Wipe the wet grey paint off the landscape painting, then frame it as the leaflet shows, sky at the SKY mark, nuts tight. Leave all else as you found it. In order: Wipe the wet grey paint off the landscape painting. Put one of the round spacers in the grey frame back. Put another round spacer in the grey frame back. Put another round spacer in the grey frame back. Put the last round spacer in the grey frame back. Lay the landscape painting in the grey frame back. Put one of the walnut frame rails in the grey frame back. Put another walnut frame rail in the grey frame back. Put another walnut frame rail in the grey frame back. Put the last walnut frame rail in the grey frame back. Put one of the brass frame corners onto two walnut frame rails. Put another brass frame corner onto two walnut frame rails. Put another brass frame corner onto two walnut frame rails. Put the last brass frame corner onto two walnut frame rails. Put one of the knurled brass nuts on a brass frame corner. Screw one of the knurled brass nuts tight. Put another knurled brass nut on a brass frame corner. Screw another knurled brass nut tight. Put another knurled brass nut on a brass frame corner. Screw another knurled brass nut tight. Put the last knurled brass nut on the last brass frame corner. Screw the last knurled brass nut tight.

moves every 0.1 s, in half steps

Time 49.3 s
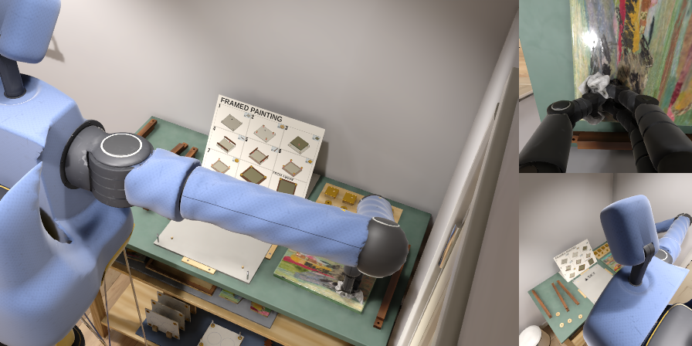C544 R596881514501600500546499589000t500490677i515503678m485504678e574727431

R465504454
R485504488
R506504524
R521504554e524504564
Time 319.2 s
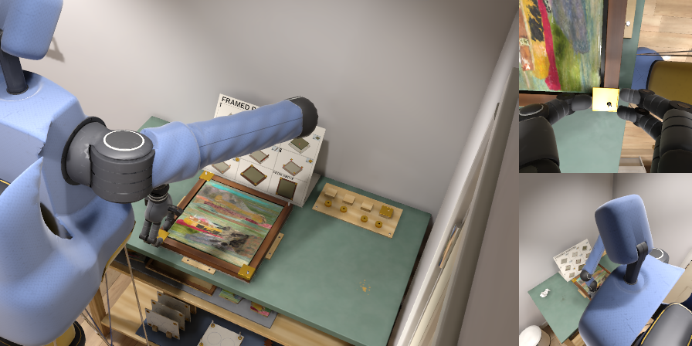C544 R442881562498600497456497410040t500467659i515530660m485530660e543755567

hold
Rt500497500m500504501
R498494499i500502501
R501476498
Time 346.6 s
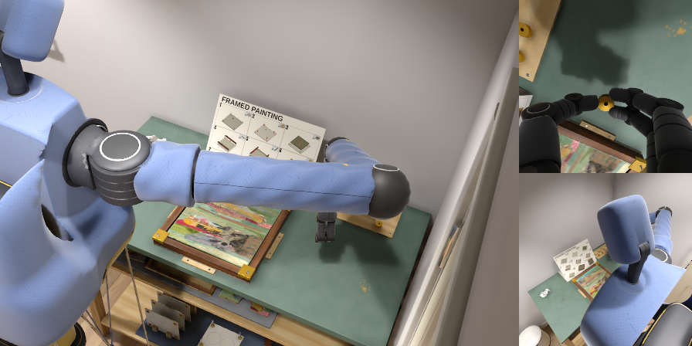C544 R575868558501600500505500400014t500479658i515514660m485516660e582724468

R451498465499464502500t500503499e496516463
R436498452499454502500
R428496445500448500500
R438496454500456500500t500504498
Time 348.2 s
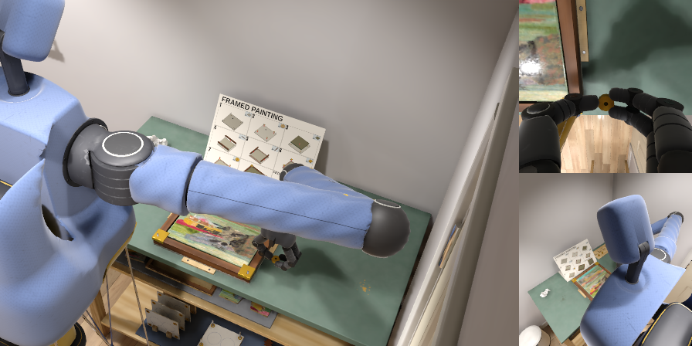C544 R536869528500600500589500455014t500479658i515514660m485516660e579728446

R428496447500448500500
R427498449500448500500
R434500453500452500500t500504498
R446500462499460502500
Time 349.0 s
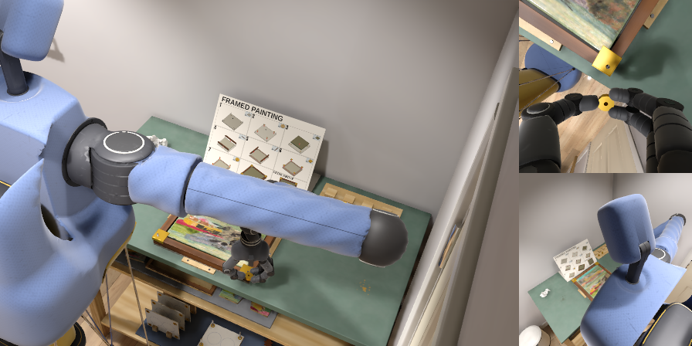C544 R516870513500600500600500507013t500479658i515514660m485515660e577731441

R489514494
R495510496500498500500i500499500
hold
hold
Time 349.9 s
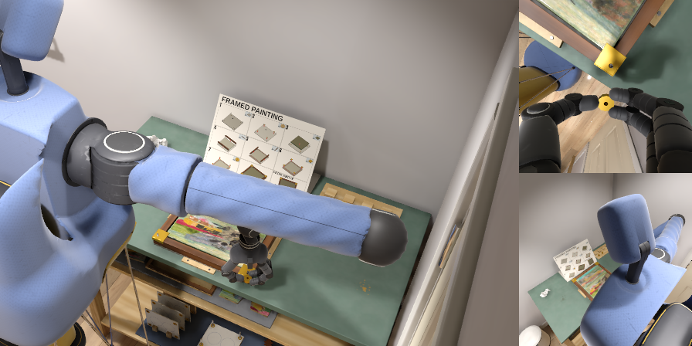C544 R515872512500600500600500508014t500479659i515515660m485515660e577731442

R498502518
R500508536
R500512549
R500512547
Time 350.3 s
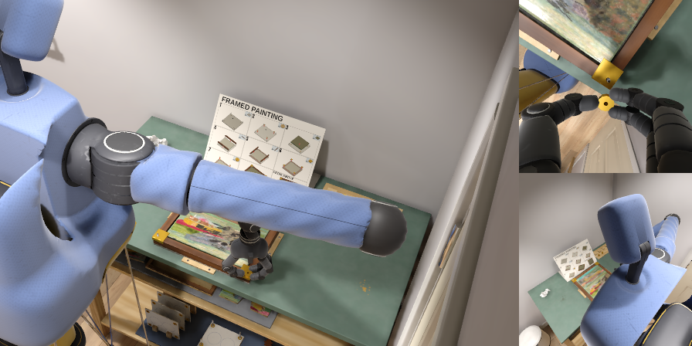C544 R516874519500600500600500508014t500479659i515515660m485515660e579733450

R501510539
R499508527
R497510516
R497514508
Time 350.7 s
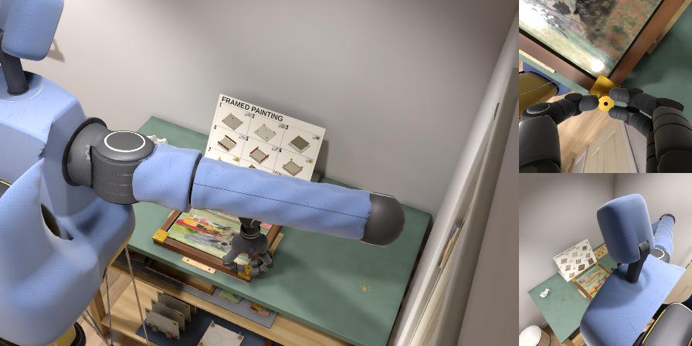C544 R516877525500600500600500508014t500479659i515515660m485515660e580735458

R499510504
R497504501
R496500501
R496500499
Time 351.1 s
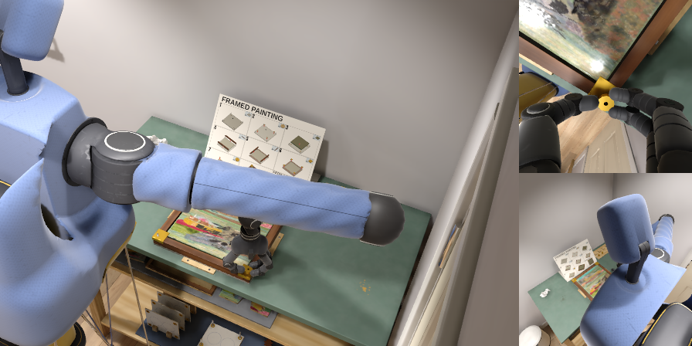C544 R516879526500600500600500508014t500479659i515515660m485515660e580736459

R497500497
R499502497
hold
R497500501
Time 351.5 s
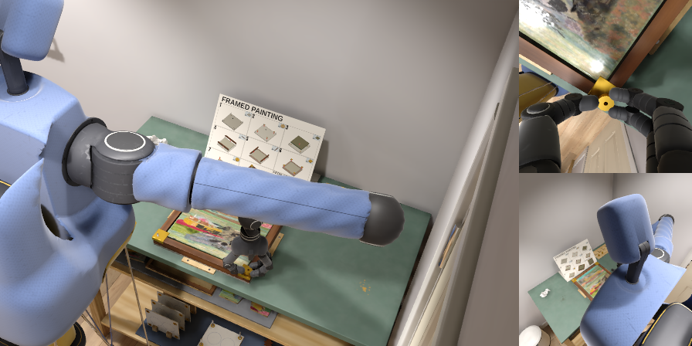C544 R516880526500600500600500508014t500479659i515515660m485515660e580736459

Ri500498499
Rt500503499
hold
Rt500504498i500498499
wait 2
R498500499t500506497i500496498m500495497
R498502499500504500500t500508496i500495497m500493496
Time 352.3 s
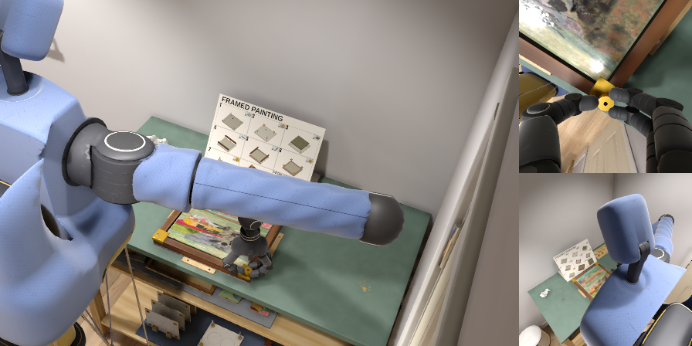C544 R516880526500600500600500508013t500479659i515514660m485515660e580737459

R498502499500520500500m500493497
R498502499500542500500i500495498
R498500499500570500500t500508497
R497500501500590500500
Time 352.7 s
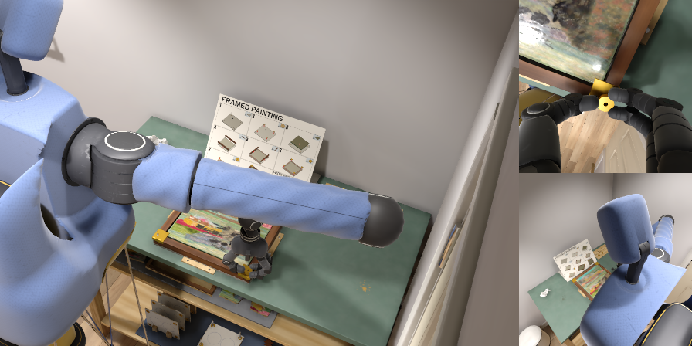C544 R516880526500600500598500480012t500479658i515513659m485515659e580737459

R497500501500598500500
R497500501500600500500e498502495
R497500501500600500500
R497500501501600498500
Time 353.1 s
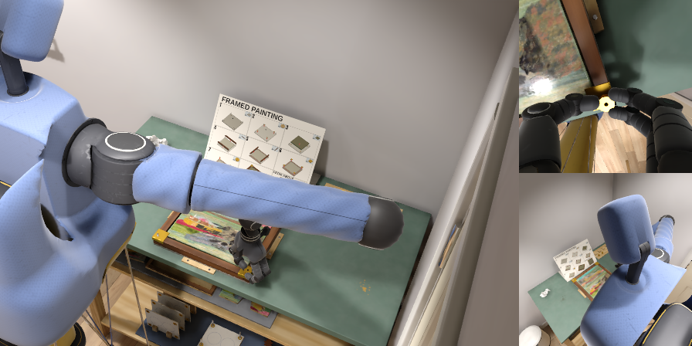C544 R516880526500600500562500421012t500480658i515513659m485515660e580738458

R496500501499600497500
R496500501500600500500e498498499
R497500501500600500500
R497500501500598500500
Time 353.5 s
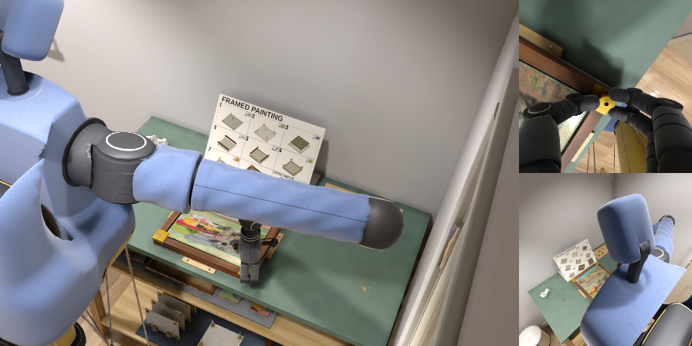C544 R516880526500600500503500400012t500480658i515514660m485515660e580738458

R496500501500598500500
R496500501500598500500
R497500503500600500500e498500499
R497500503498600499500
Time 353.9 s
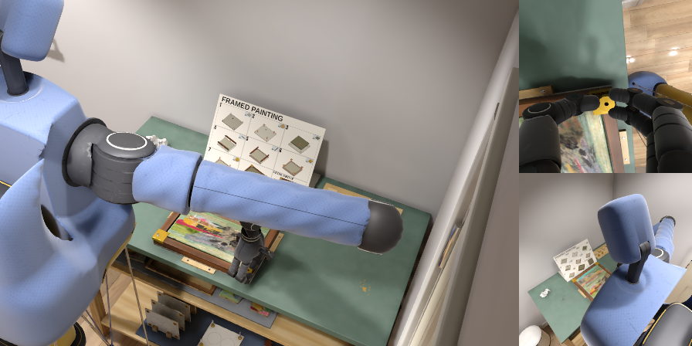C544 R516880526500600500431500428012t500480658i515514660m485515660e579739457

R497500503499600497500
R497502503501598498500
R497500503500598500500
R497500503500600500500e498500499
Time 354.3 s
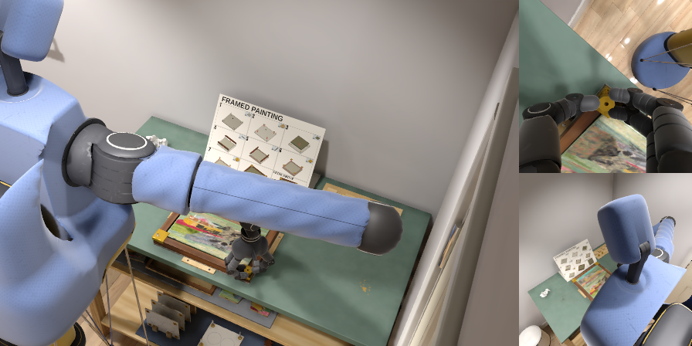C544 R516880525500600500401500490012t500480658i515514660m485515659e579740456

R497500503500600500500
R498500506500600500500
R499500504498600499500
R499500504498598499500e500500500
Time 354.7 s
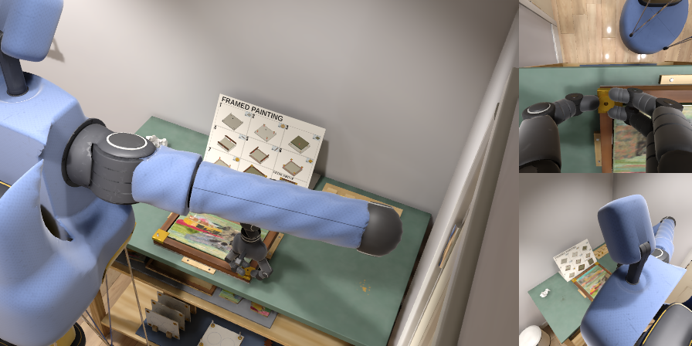C544 R516880525500600500418500558012t500480658i515514660m485514659e579740455

R499500504501598498500
R499500504501600498500
R499500502500600500500
R499500502500600500500e497502497
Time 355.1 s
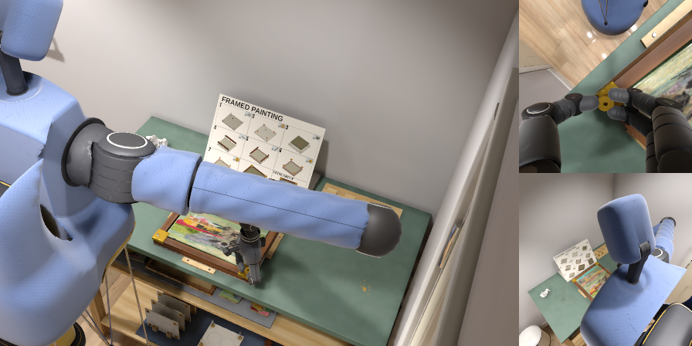C544 R516880525500600500475500597012t500479658i515513659m485514659e579741455

R499500502500600500500
R499500502500600500500
R499500502500602500500e499498497
R499500502500592500500t500504498i500498499m500497499
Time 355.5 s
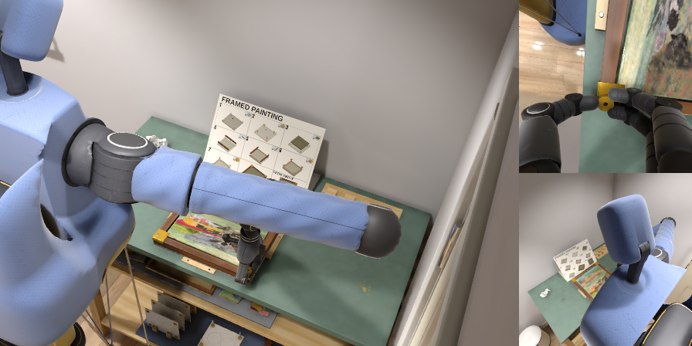C544 R516881525500600500545500589012t500479658i515513659m485514659e579741455

R499500502500574500500t500501500i500499500m500499500
R498500499498540499500t500499500i500501500m500501500
R496500499498496499500t500498500i500503500m500503500
R496500499500454500500t500497500i500505500m500504500
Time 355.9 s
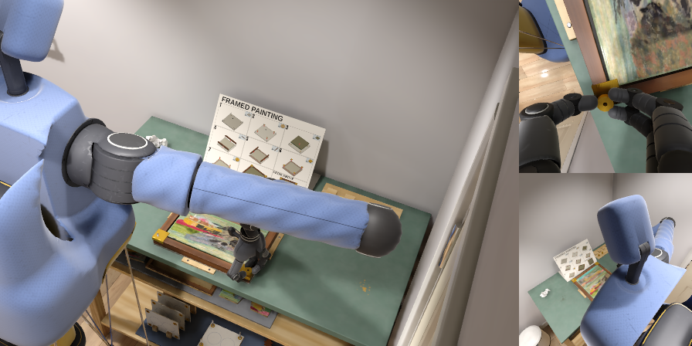C544 R516881526500600500569500572015t500477659i515514659m485515659e579741456

R497500497500424500500t500496500i500509500m500507500
R498498495500410500500m500507500e500492494
R499496497500404500500t500501500m500504500
R500496500500402500500i500502501
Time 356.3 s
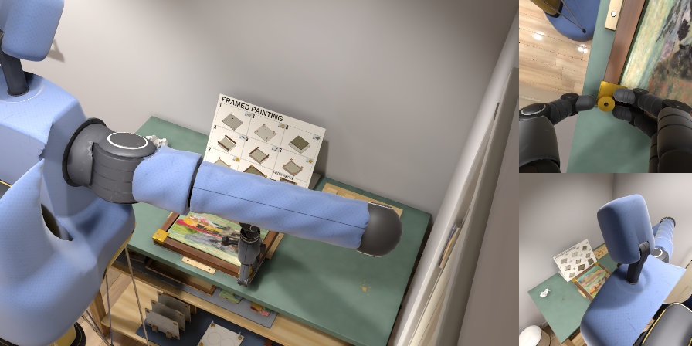C544 R516881525500600500516500599026t500474659i515522659m485522660e579741456

R500498500500402500500
R500498500500402500500e501494492
R500496500500402500500
R500496500500402500500
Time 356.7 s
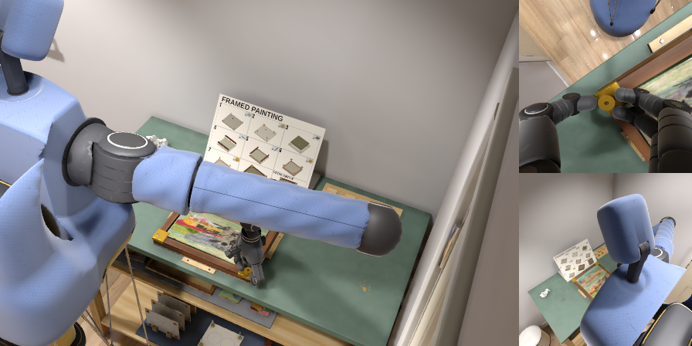C544 R517881525500600500447500585024t500476659i515523660m485522660e579740455

R498498499500402500500e499496496
R497498501500402500500
R497496503500404500500
R497496501500404500500e501494498
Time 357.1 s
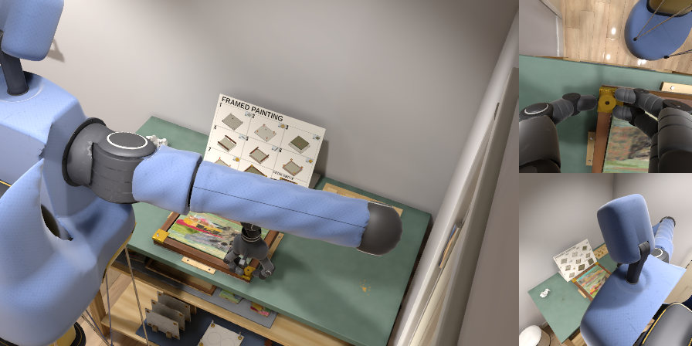C544 R517881526500600500405500530024t500476659i515523660m485522660e579740456

R497496501500402500500
R497498503500402500500
R497498501500404500500e501494496
R497498501500404500500
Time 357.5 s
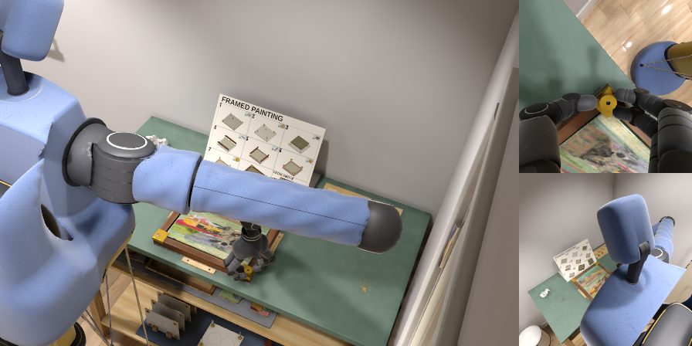C544 R517881526500600500408500460024t500476659i515523660m485522660e579739457

R495496502500402500500
R495496502500402500500
R496496501500402500500e503492499
R494498500500402500500
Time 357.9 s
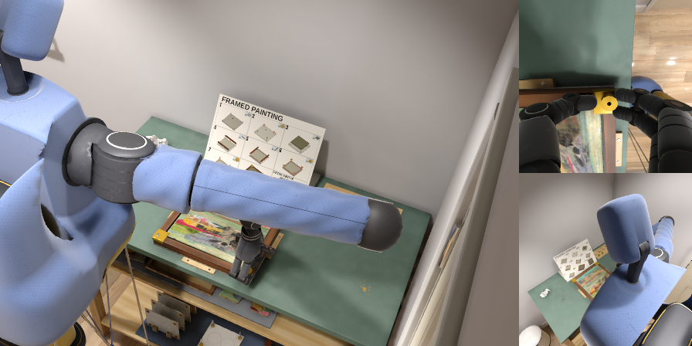C544 R517881526500600500456500410024t500476659i515523660m485522660e580739458

R494496500500402500500m500500501
R496496499500402500500
R496498499500404500500e500496494
R494498498500404500500
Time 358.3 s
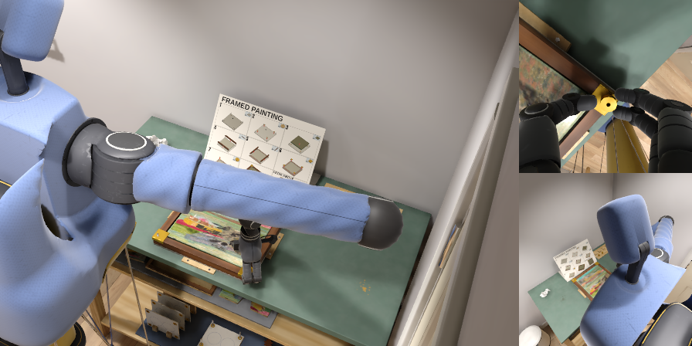C544 R516880526500600500525500403024t500476659i515523660m485523660e580739459

R494496500500402500500e501494496
R496496499500402500500
R496496499500402500500
R495498496500402500500e500494494
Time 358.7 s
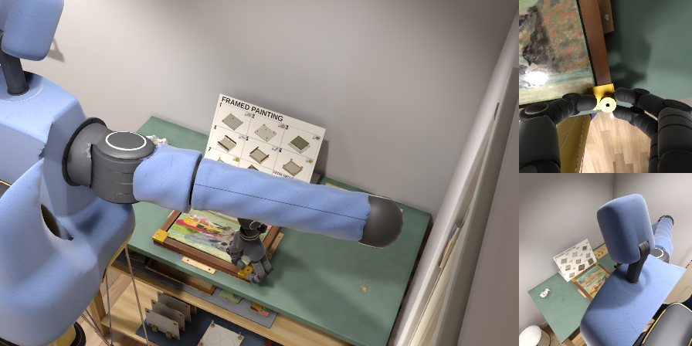C544 R516880526501600500583499443024t500476659i515523660m485523660e580738459

R497498497500402500500
R497496497500414500500
R497496497499434502500
R497500497500460500500
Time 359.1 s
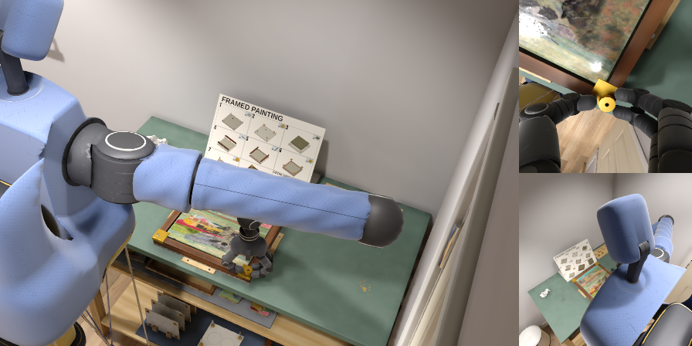C544 R515880526500600500600500501024t500476659i515523660m485523660e580738459

R498506499500484500500
R496506499
R498502499500500500500
hold
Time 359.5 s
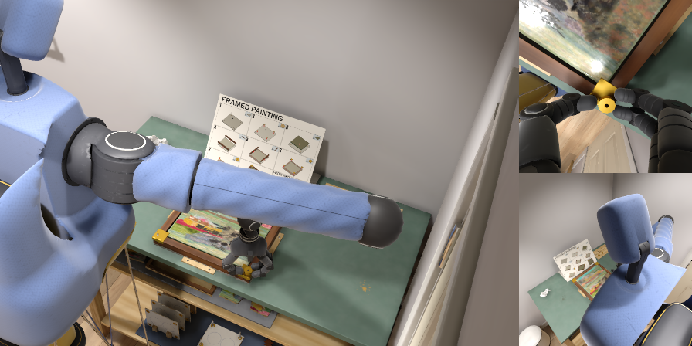C544 R515881526500600500600500509024t500476658i515522660m485523660e580738459

hold
R496494499t500501501i500499501m500498500
R496488499t500505501i500496501m500494500
R497488501t500505500i500495500
R498492499500504500500t500505500i500495500m500494500e499492496
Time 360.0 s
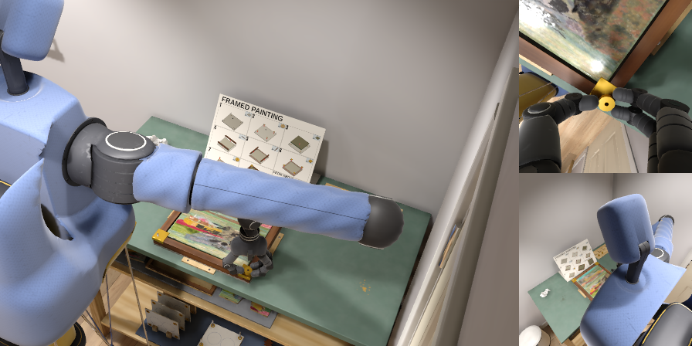C544 R515880526500600500600500509017t500479659i515519660m485519661e580738459

R496496501500520500500t500499499i500495499m500500499e501494498
R497496501500542500500i500495500
R497496501500570500500t500502498i500499499m500497498
R497496501500590500500t500506497i500498498m500493497
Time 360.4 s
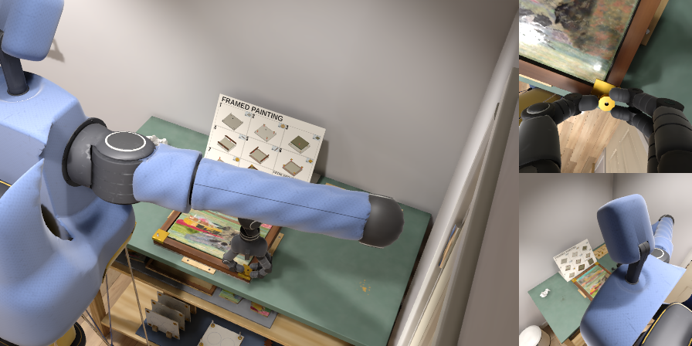C544 R515880526500600500598500480016t500478659i515515660m485519660e580737459

R497496501500598500500t500508497i500498498m500491497e498498495
R497498501501598498500i500497498
R499496502499598497500i500496498
R499496502500598500500m500491496
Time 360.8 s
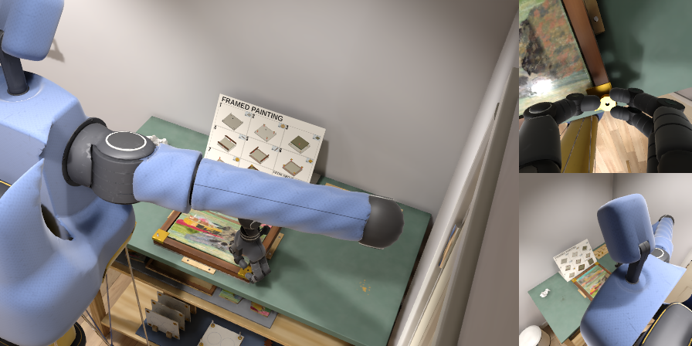C544 R516880526500600500561500421013t500481658i515515659m485519661e580738459

R499498502500598500500e501496492
R497496501500598500500
R499496502501598498500
R499496502501598498500
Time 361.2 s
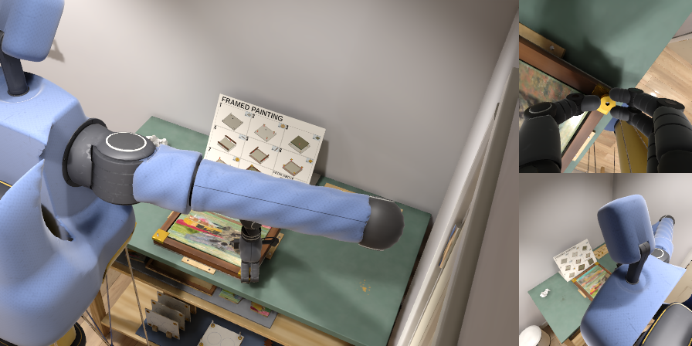C544 R516880526500600500494500400013t500481658i515515659m485519661e580738458

R497496501500598500500
R497496501500598500500e498498495
R499496502498598499500
R499496504498598499500
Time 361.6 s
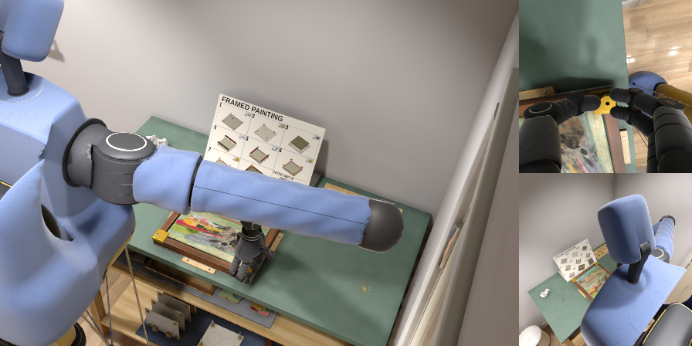C544 R517880526500600500431500428013t500481658i515515659m485518661e580738457

R499496502501598498500
R499496502501598498500e497500490
R499496502500598500500
R499496502500598500500
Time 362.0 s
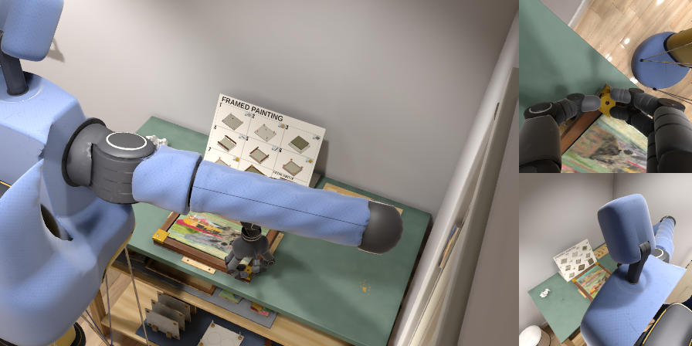C544 R517880525500600500400500490012t500482658i515516659m485517660e579739456

R499496502500598500500e498496493
R497496501500598500500
R497496503500598500500
R497496501500598500500
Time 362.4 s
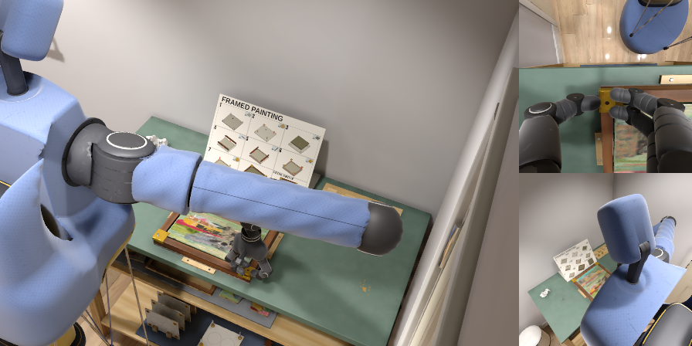C544 R516880525500600500418500558012t500481658i515515659m485517660e579739455

R497496501500598500500
R497496501500598500500e499496497
R497496501500598500500
R499496504500598500500
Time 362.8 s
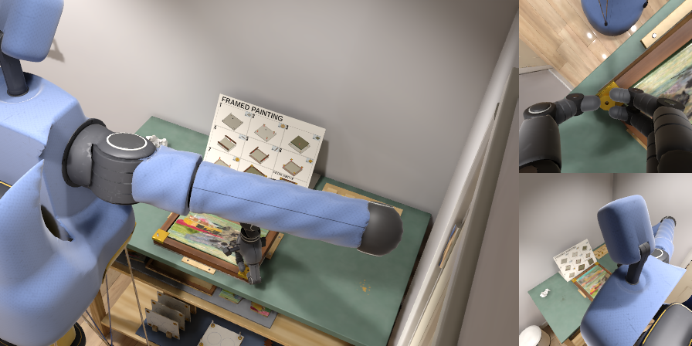C544 R516880525500600500476500597012t500481658i515515659m485516660e579740455

R497496501500598500500
R497496501500598500500
R497496503500598500500e499496497
R497496503500590500500t500503499i500497499m500496498
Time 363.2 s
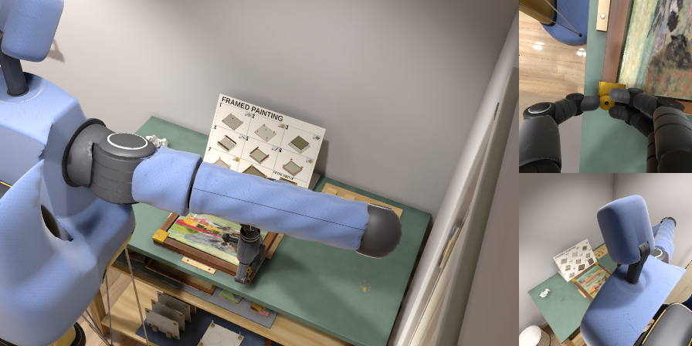C544 R516880525500600500545500589012t500481658i515515659m485516660e579740455

R497496503501572498500t500501500i500499500m500499500
R497496501501544498500t500499500i500502500m500501500
R498496499500498500500t500498500i500503500m500503500
R500496500500458500500t500497500i500505500m500504500
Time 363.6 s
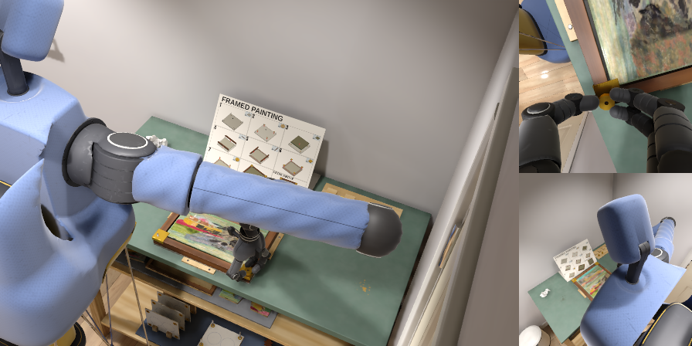C544 R515880525500600500570500572016t500479658i515516660m485518661e579741455

R501498498500426500500t500496500
R501498498500410500500i500503500m500503500
R501498498500404500500e500490500
R500496500500402500500t500501500i500503500m500502499
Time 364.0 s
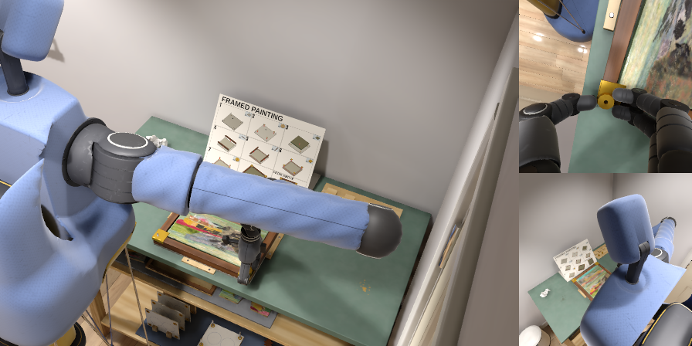C544 R516880525500600500517500598023t500475658i515520660m485521661e579740455

R498496499500402500500t500501500
R498498499500402500500
R498498499500404500500
R500498500500402500500
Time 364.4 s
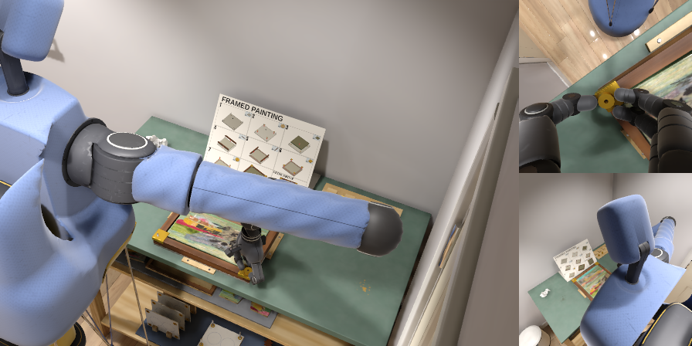C544 R516880525500600500449500586024t500476658i515522660m485523660e579740455

R499496502500402500500e503490499
R499496502500402500500
R499496504500402500500
R497498501500402500500
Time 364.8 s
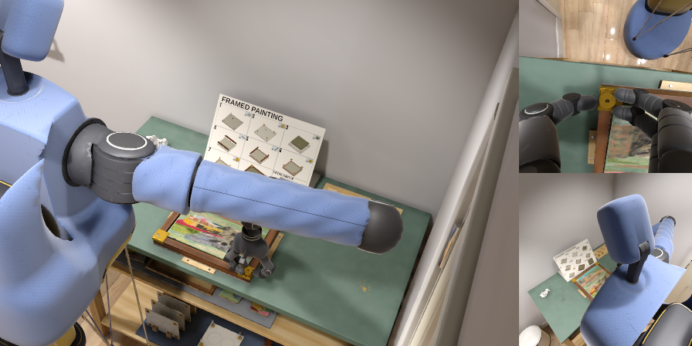C544 R517880526500600500405500531024t500476658i515522660m485523660e579739456

R497498501501404498500
R497498501501404498500e503494499
R497498501500402500500
R497496503500402500500
